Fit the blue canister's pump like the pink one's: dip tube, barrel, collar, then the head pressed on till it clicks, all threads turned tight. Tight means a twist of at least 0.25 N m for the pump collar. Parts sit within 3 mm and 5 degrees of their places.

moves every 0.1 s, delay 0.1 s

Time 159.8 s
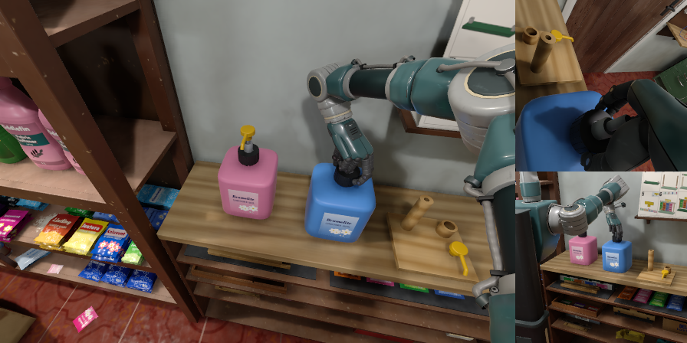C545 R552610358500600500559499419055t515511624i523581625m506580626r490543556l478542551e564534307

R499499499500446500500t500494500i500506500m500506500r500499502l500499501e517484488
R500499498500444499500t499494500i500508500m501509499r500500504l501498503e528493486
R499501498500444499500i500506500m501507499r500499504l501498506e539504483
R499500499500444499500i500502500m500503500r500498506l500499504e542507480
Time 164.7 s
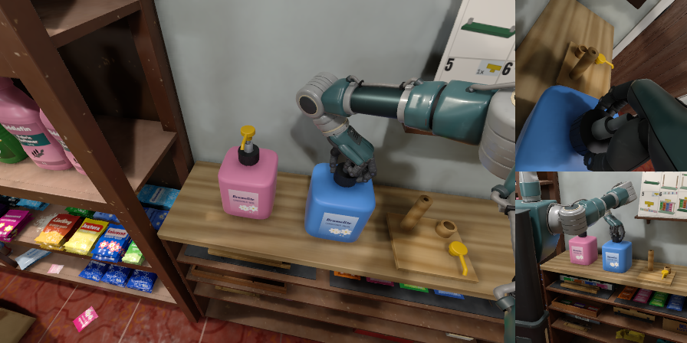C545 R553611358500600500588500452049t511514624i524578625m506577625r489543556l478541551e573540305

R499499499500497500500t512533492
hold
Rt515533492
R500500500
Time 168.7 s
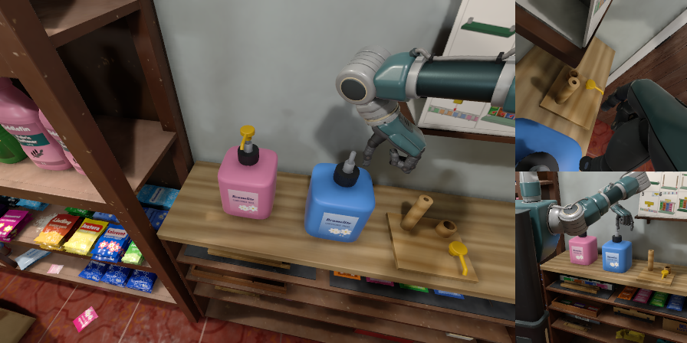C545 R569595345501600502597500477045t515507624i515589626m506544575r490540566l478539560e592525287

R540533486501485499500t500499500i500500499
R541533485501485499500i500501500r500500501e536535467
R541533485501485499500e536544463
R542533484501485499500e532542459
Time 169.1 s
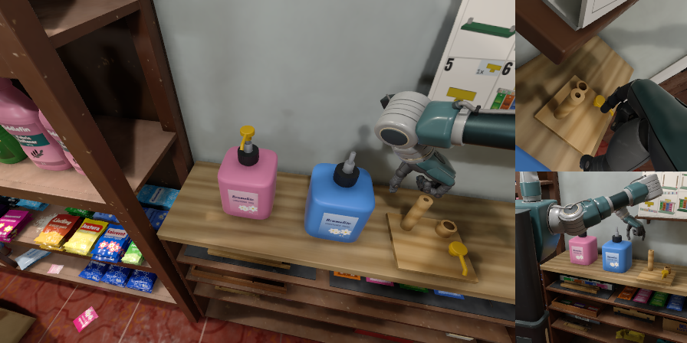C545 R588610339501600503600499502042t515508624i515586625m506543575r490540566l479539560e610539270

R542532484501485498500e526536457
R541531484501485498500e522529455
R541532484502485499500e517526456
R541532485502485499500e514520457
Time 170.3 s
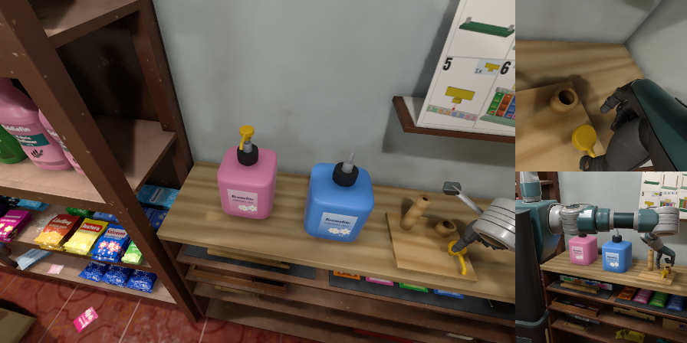C545 R625639327501600507588496547042t515507624i515586626m506543575r490540566l479539560e621557237

hold
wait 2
R498499500
hold
hold
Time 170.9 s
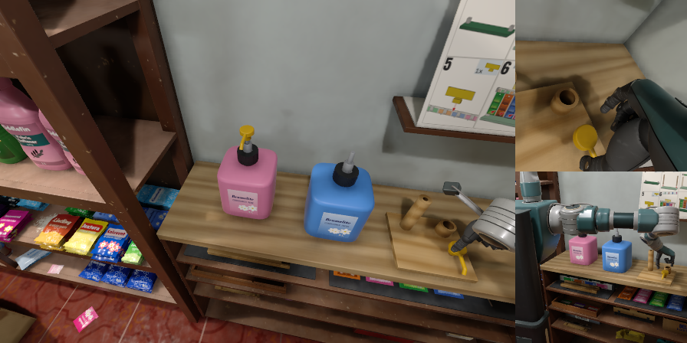C545 R625639327501600507588496547042t515507624i515586626m506543575r490540566l479539560e621557238

hold
R500504498500499501500t500505500i500496500
R502510497
R502515497499499501500t500505500i500496500
R501517498t500503500i500497500r500500499
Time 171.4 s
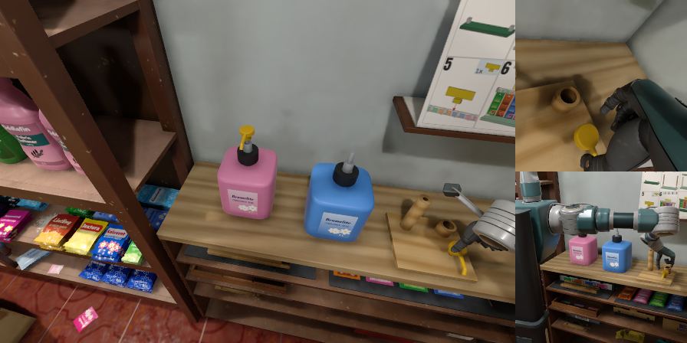C545 R625641327500600507588497547037t515511624i515583626m506543575r490540566l479539560e622557238

R500515499t501513499i501487499m500500498r500500498l500500498
R500513499t500502500i500497500m500501500r500500499l500500499
R499506500t500498500i500502500r500500501
Rm500500501r500500501l500500501
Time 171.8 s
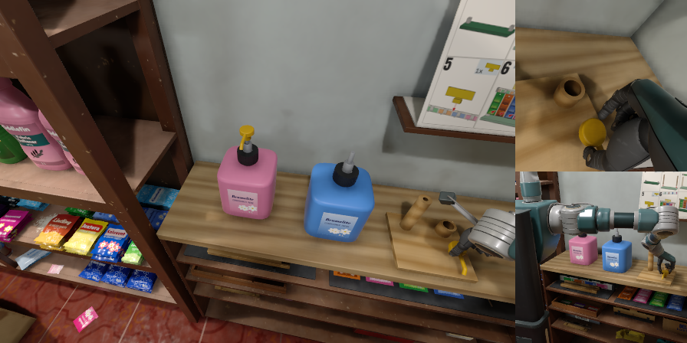C545 R626648327499600506588498548024t515519624i515574625m506543573r490540565l479539559e621558241

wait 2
R499499499
hold
Rt500506500i500495500
R499499499500501500500
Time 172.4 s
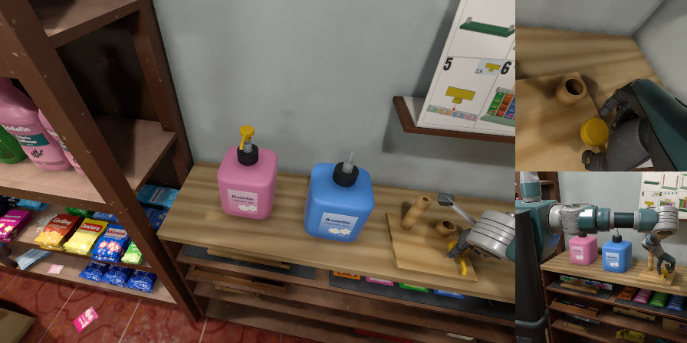C545 R626649327499600506588498548033t515514624i515580625m506543574r490540566l479539560e621558241

R499499499500502500500i500495500
R499499499500503500500t500504500i500495500
R499499499500503500500t500504500i500495500
R498499499500503500500i500495500
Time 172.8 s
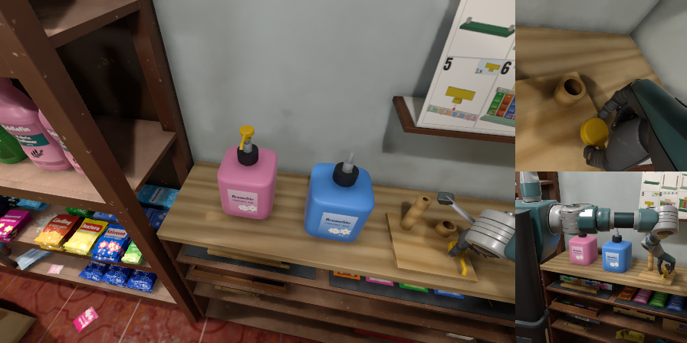C545 R626649327499600506589498545023t515520624i515573625m506543574r490540566l479539560e621558242

R498499499500502500500t500504500i500495500
R499499499500502500500t500501500i500498500
R499499499500503500500t501509498i501490498m500500498r500500499l500500499
R499500499500503500500t501517496i502482495m500500497r500500497l500500497
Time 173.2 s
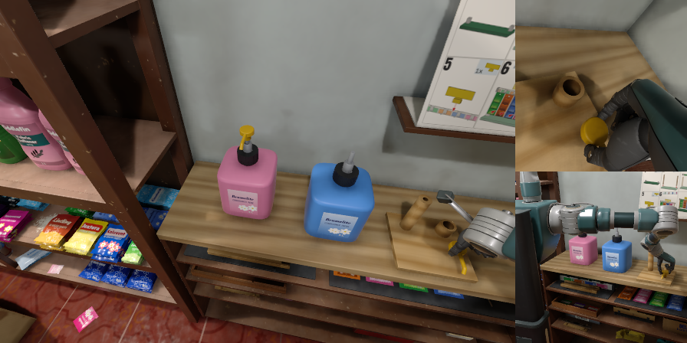C545 R626648327499600506591498541020t515522624i515570626m507543574r490540566l479539559e621558243

R499500500500502500500t502523494i503477493m500500497l501500497
R499499499500502500500m500500497r500500497
R499494499500502500500t502525493i504476492m500500497r500500497l501501498
R499486498m500500497l500500498
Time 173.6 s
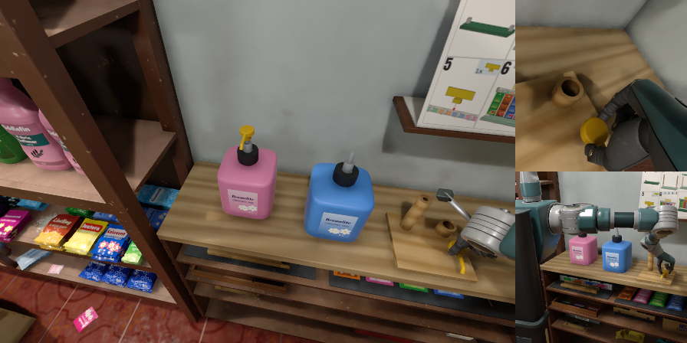C545 R626648327499600506592498539018t515523624i515568625m507543570r490540563l479539556e621558244

R497476499t502526492i504476492m500500497r500500497l500500498
R494467500i504475491m500500497r500500497l500500498
R486463504t503526492m500500497l500501498
R474462509m500500497r500501498l500501498
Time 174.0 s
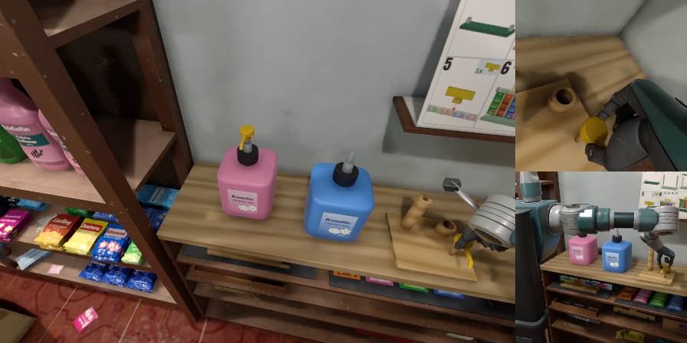C545 R623636327499600506592498538017t514524624i517569625m507543566r490540559l479540553e621557240

R463463514499500500500
R458464517498499500500
R457465518m500501499r499501499l500501499
R458466518499499500500
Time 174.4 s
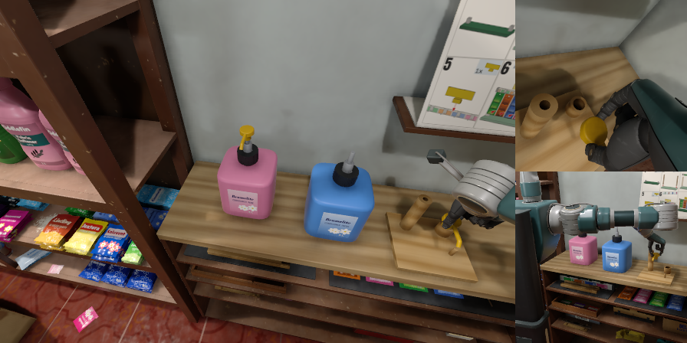C545 R610623333500600505592498539017t514524624i517569625m507543564r491541558l479541552e621555245

R458466519499499500500
R459467520t504526492m500501499r500501499e488485535
R458467521499499500500e485483537
R458467520499499500500e483482536
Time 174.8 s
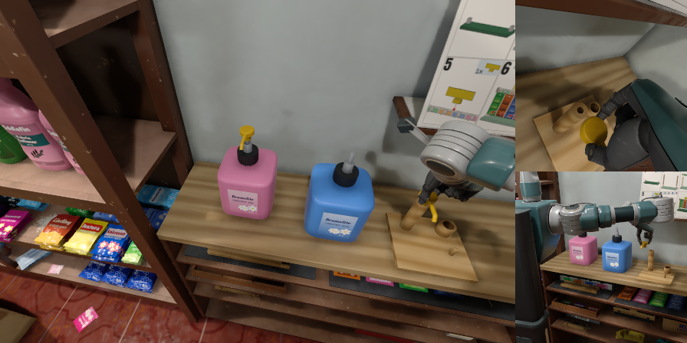C545 R594610341500600503592499540018t515524624i517569625m507545563r490542557l478542551e617551258

R456467517499499500500e482484534
R455468513499499500500e480483532
R454468511
R455468511499500500500
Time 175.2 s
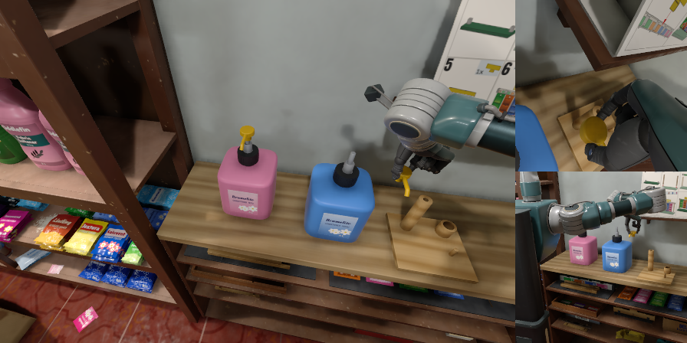C545 R574596348500600502591499542018t515524624i517569625m507545563r490542556l478542551e607541275

R455468513
R457468517499499500500
R461474519t505526492r500501499e471485527
R469484518e474488522
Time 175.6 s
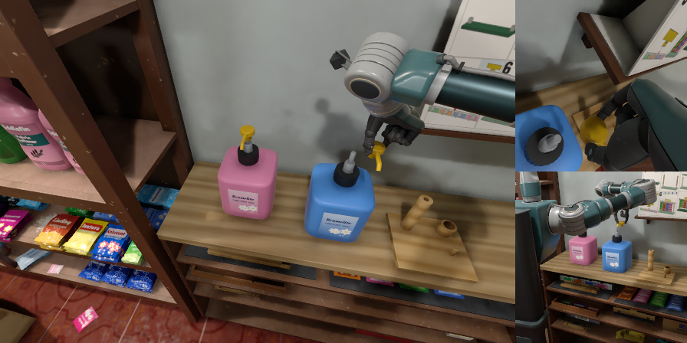C545 R559584354500600500591500542018t515524624i517569625m507545563r490542556l478542551e599536284

R479497512
R490507505500500500500
R497510500
R500507499
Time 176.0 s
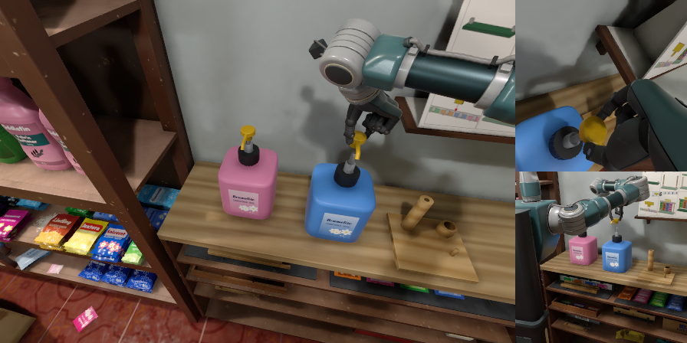C545 R553585358500600500591500542018t517524624i517568625m507545563r490543556l478542551e591534291

hold
hold
hold
R500502497502498500500
R501505495503496499500
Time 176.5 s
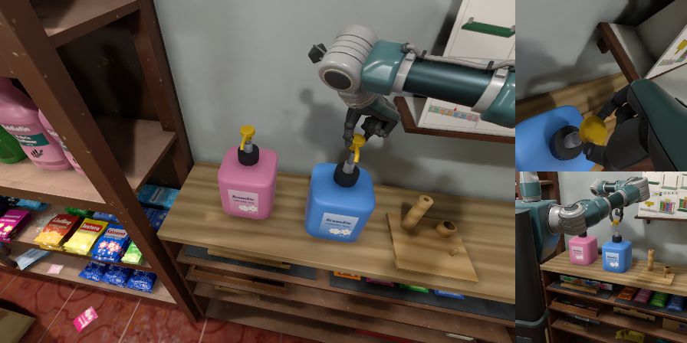C545 R553585358500600500591500543018t517524624i517568625m507545563r490543556l478542551e591535291

R501508495
R500508497
R498508499
R498507499
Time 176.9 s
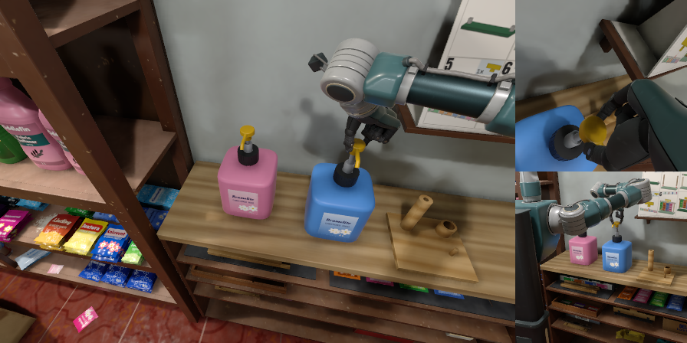C545 R553589357501600503589498545018t517524624i517568625m507545563r490543556l478542551e593536290

R498505499
hold
hold
hold
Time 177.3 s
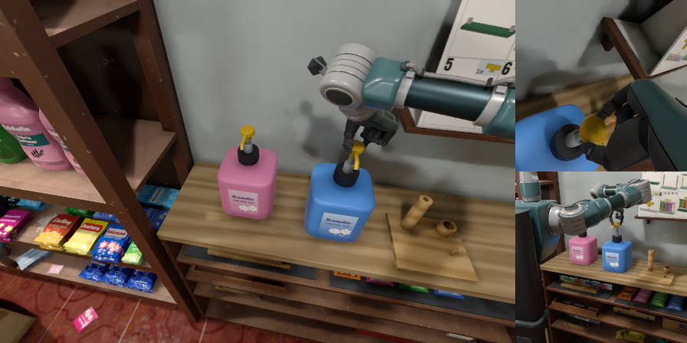C545 R553590357501600503589498545018t517524624i517568625m507545563r490543556l478542551e593537291

R499504499t503536486i504466485
R499507499t503538485i505464484
R499509499t503538484i505463483
R499511499
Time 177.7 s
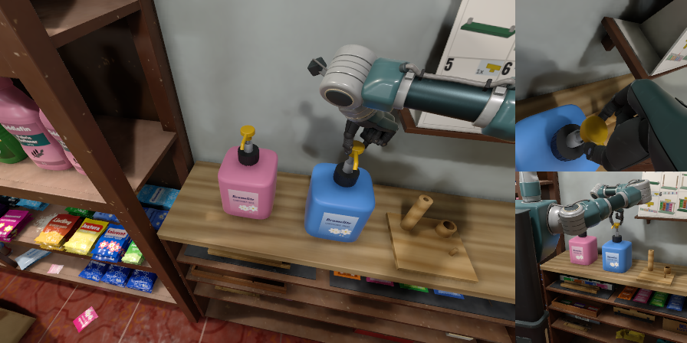C545 R553591358501600503589498546018t517524624i515568625m507545563r490543556l478542551e594538291

R499510499
R499511498
R499513498
R499515499
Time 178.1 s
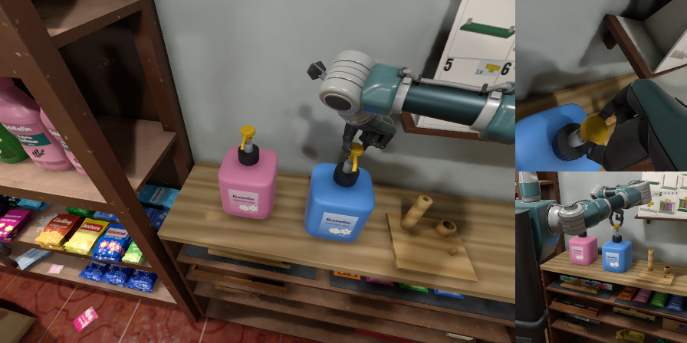C545 R553592358501600504589497545018t517524624i515569625m507545563r490543556l478542551e594539292

hold
hold
R499510499499499500500
hold
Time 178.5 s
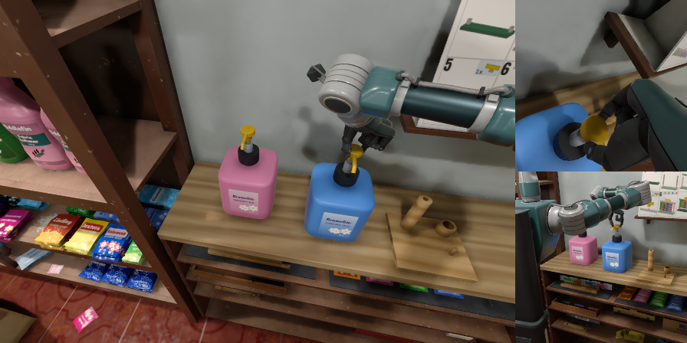C545 R553593358501600504589498545018t517524624i515569625m507545563r490543556l478542551e594539292

hold
R499506499
R499502499
R499499499e500496499
R499496499
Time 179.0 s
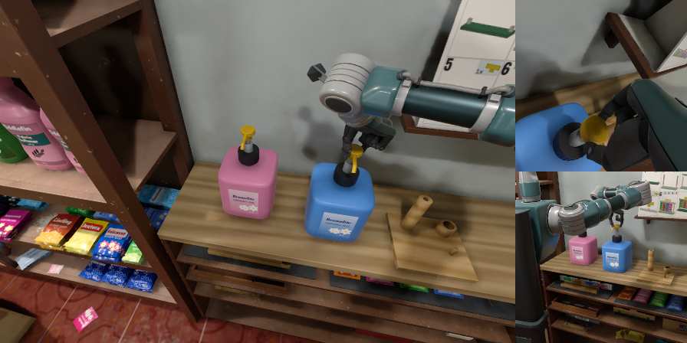C545 R553593358501600503589498546018t517524624i515568625m507545563r490543556l478542551e594539291

R499496498
hold
hold
Rt501520494i503480494
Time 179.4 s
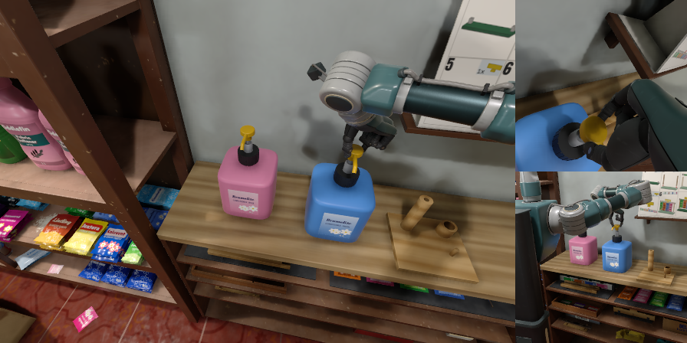C545 R553593357501600503589498546018t517524624i515568625m507545563r490543556l478542551e594538290

R498498499t499500500i500499500
Rt500499500i500501500
R498499498t500499500i500501500
R499499498t500499500i500501500
R499498499t500498500i500502500
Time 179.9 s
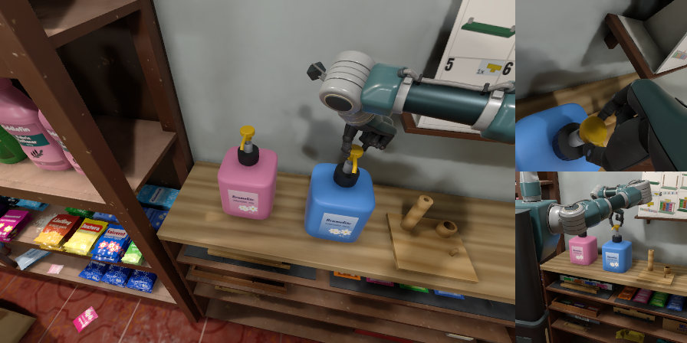C545 R553592357501600503589498546021t517522624i515571626m507545563r490543556l478542551e594538290

R499492499t499492500i500508500m500499504r500500503l500499501
R499485498t499488500i500513500m500498507r500499503l501498505
R498473494t499484500i500516500m500498507r500498507l500499504
R497465490t499489500i500510500m500500506r500499504l500499503e500483494
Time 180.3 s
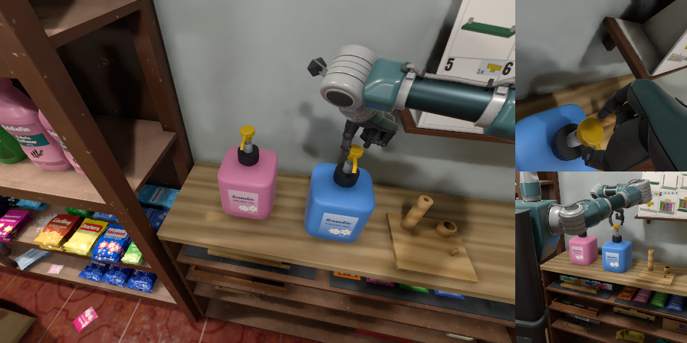C545 R553589357501600503589498546031t516515624i515579626m507544566r490542558l478540553e594537290

R495462482m500500505l500500502e501475489
R494466477r500500502e501470486
R495474479l501500502e501473486
R496483485r500500502e499479489
